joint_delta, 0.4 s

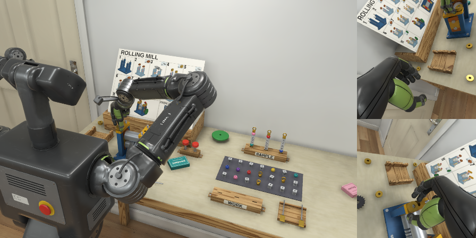R joints 125 22 -114 111 91 -42 46, 431 38 162, 0 1 -100, 68 73 0, 34, tips 15 22 125, 24 71 125, 6 71 125, -10 41 64, -21 39 59. L joints 85 75 -59 97 106 -82 -21, 453 363 210, 0 0 -100, -71 70 0, 36, tips 15 -21 124, 21 -72 125, 4 -73 125, -12 -73 122, -27 -75 109. Torso joints 367. Base. Camera -484 -546 821, 81 29 -51, 35 -94 2

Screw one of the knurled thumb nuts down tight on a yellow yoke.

R476514515481555511369500t500500500i500500499m500501500r500499501l500500501 L500500500500500500500501t500501500i500500500m500500500l500500500 B500500500
